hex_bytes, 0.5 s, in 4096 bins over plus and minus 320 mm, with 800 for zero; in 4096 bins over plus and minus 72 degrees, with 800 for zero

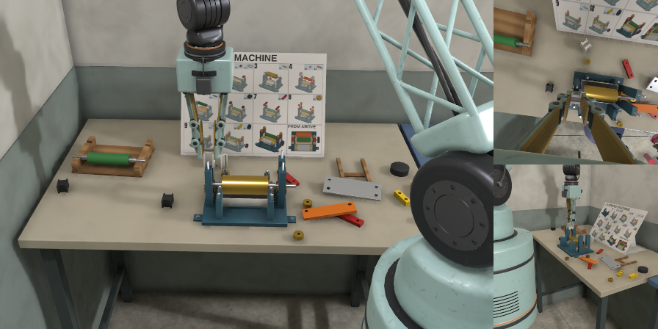R -86 645 1057, 0 100 0, 100 0 -2, 24. Base. Camera 1627, 0 55 84, 100 -1 0

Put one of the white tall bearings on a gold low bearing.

8007FF897800800800EA0800800800
